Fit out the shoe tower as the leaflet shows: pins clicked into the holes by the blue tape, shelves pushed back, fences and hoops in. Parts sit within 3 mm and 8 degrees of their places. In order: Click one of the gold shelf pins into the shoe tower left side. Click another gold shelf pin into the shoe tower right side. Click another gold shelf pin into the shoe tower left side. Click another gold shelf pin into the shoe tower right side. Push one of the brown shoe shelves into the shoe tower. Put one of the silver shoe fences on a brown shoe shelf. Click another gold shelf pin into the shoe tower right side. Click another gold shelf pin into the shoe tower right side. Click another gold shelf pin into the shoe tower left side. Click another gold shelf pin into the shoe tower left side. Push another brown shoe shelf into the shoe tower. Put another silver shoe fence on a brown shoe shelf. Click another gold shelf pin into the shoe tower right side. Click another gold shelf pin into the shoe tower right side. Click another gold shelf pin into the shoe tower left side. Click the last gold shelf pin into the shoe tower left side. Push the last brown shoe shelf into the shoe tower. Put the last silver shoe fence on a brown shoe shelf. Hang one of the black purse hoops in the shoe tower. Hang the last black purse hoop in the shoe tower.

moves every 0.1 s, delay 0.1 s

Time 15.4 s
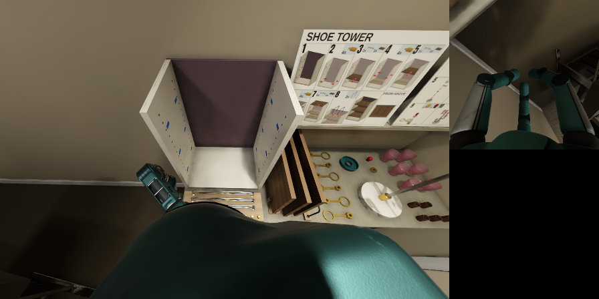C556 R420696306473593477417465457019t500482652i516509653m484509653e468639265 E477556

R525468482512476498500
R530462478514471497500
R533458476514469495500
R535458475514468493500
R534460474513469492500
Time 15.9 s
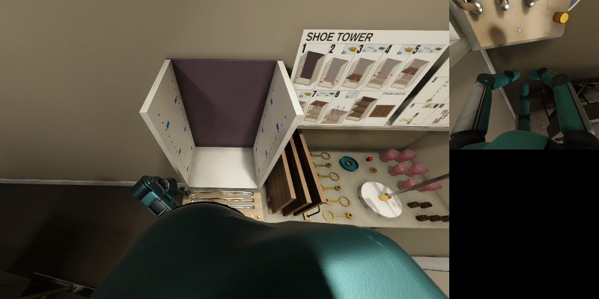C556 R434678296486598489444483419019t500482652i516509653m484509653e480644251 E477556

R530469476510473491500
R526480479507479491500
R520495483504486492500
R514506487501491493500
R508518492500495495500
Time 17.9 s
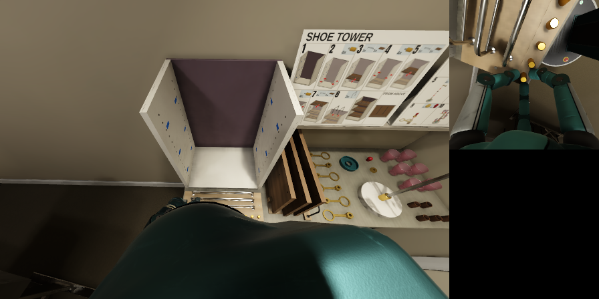C556 R452684282508600504490505401019t500482652i516509653m484509653e503645236 E477556

R500500500
hold
Rt500503500i497498500m503498500
Rt500505500i495497500m505497500
Rt500505500
Rt500505500i495497500m505497500
Rt500503500i495497500m505497500
Rt500504498i495497497m505497497
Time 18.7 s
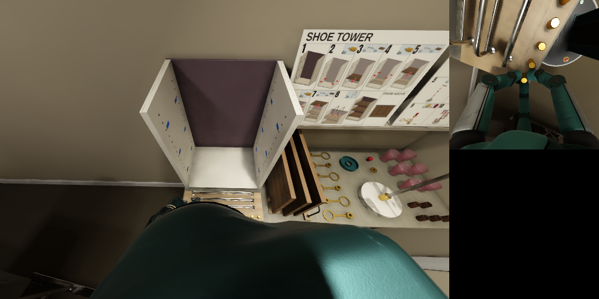C556 R452684282508600504489505401010t500487653i511507653m489507653e504645236 E477556

Rt500510494i487493491m513492491
Rt500516490i480488485m520488485
R500499500t500517490i479488485m521488484
R500492500m521488485
R500485500t500516491
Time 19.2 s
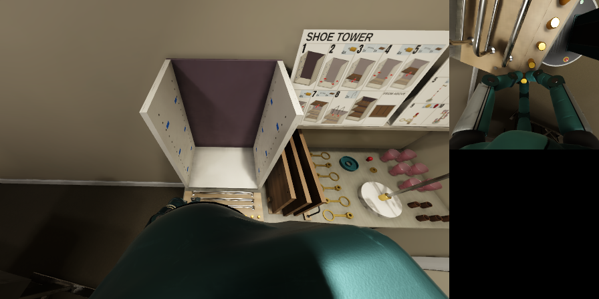C556 R452684282508600504489505401006t500488652i509505652m490506652e503645236 E477556

R500481501
R500479502499501502500
R502476507497503506500
R504475513496506511500
R506480520494510517500
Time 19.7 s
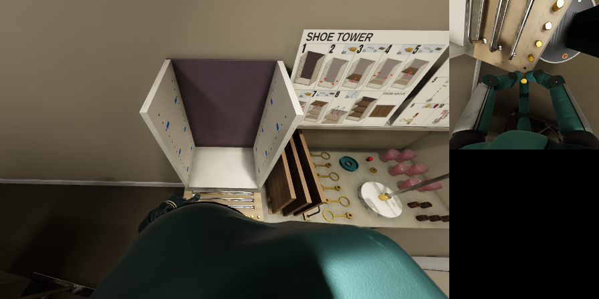C556 R452674283504600502487503401006t500488652i509505652m490506652e500646237 E477556

R509486525491512521500
R511492527490513523500
R512496528490514523500
R514499530489515524500
R516501532487515525500
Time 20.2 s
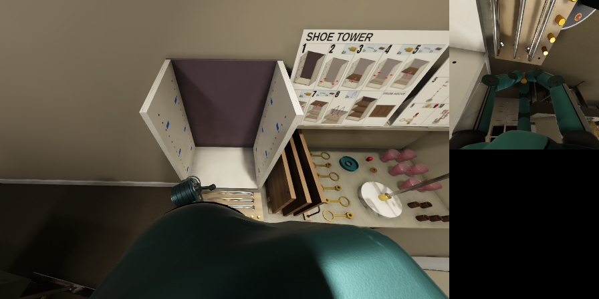C556 R455667295465593489469478407006t500488652i509505652m490506652e495646236 E477556

R517503532486515526500
R518504532485515526500
R519504531484515525500
R519505531483515525500
R517506530481515526500
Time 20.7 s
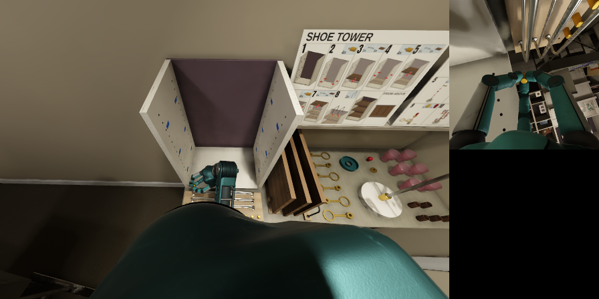C556 R463667312422561484466438429006t500488652i509505652m490506652e493646249 E477556

R513506527480515525500
R506505522479514524500
R498504517480512521500
R488503510485509516500
R480502504491506510500
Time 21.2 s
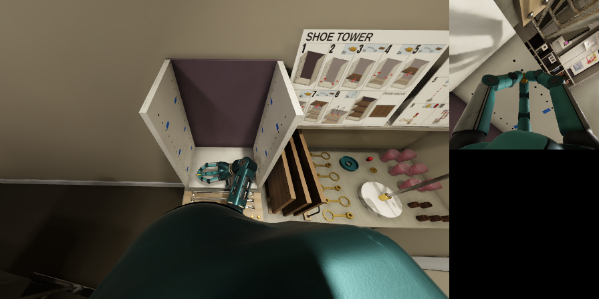C556 R467668327401511495491406468006t500488652i509505652m490506652e500643262 E477556

R479501501495503505500
R482500500
R490500500
hold
hold
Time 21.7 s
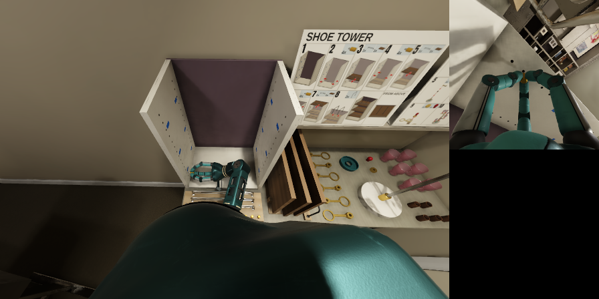C556 R459669328400503498497403474006t500488652i509505652m490506652e498643261 E477556

hold
hold
R499501499500501501500
R498502499500501503500
R497501500500501502500
R497500500
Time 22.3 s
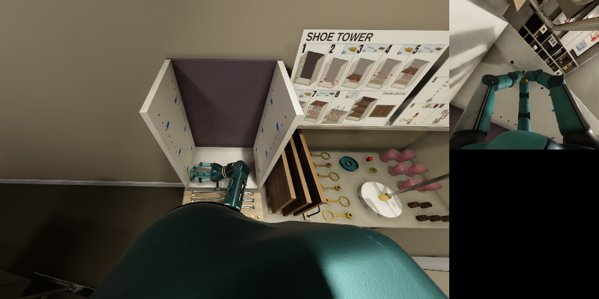C556 R458669328400501499499403475006t500488652i509505652m490506652e498644261 E477556

R496500500
R495500500
R494500500i481488487m520487486
R494500499i481488487m520487486
Ri481488487m520487486
